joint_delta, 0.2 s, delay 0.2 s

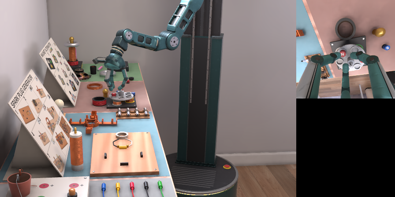R joints 42 29 79 13 -68 160, 490 -335 889, 2 -2 -100, -92 38 -2, 30, tips 0 -24 153, 20 11 153, -20 12 152. Torso joints 720. Base. Camera 2322 259 1470, -92 -22 -31, -23 97 1

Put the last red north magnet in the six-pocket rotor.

R585322772594499356502t500499500i501500500m499500500 B500500500
